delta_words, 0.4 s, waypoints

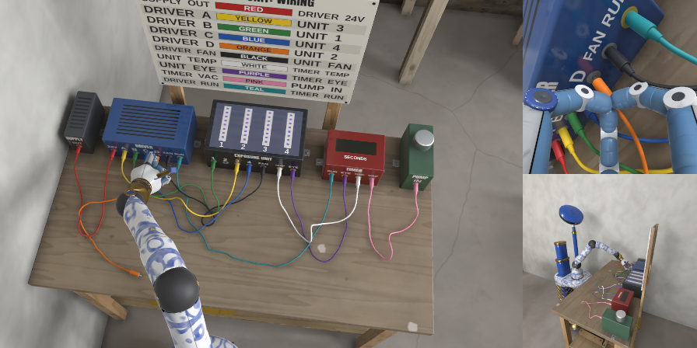R -311 1428 682, 8 64 76, -6 77 -64, 1, tips 0 -6 130, 9 4 133, -9 4 133. Base. Camera 1478, 0 91 42, 100 0 0

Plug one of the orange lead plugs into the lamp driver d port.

R right 2 away 6 tipaway 0 close 1t500504497i489494491m512494491 B500500500
